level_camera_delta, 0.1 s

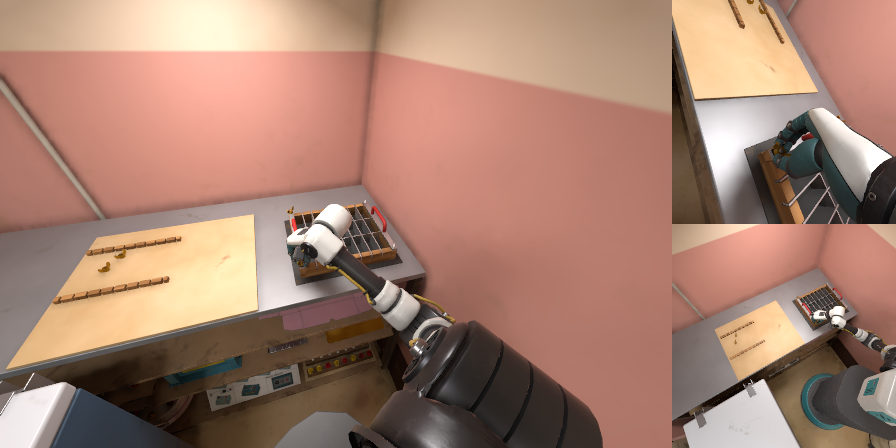R -92 550 489, 1 100 4, -82 -1 57, 8, tips 14 34 124, 24 57 125, 6 57 125, -10 43 56, -22 41 51. Base. Head -45 38. Camera 630, 1 64 77, 100 -2 0

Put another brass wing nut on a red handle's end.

R500499500500500500503t500498500i500502500m500502500r500500500l500500500 B500500500
